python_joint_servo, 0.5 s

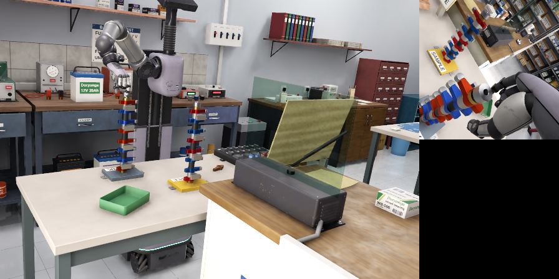R joints 156 42 -18 68 5 -50 -60, 515 -467 345, 0 0 -100, 97 26 0, 32, tips 13 11 104, 12 74 105, 5 37 62, -8 34 55. Torso joints 810. Base. Camera 1915 -1071 586, -77 58 -26, 58 81 10
arm.servo_j([2.729, 0.726, -0.318, 1.187, 0.083, -0.879, -1.043])
arm.gripper.move(0.032)
arm.move_thumb(0.013, 0.011, 0.104)
arm.move_index(0.012, 0.074, 0.105)
arm.move_middle(0.005, 0.037, 0.062)
arm.move_ring(-0.008, 0.034, 0.055)
torso.move(0.810)
base.move(0.000, 0.000, 0.000)

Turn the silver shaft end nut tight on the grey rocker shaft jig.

arm.servo_j([2.837, 0.718, -0.386, 1.303, 0.063, -0.840, -1.050])
arm.gripper.move(0.024)
arm.move_index(0.014, 0.059, 0.105)
arm.move_middle(0.005, 0.036, 0.062)
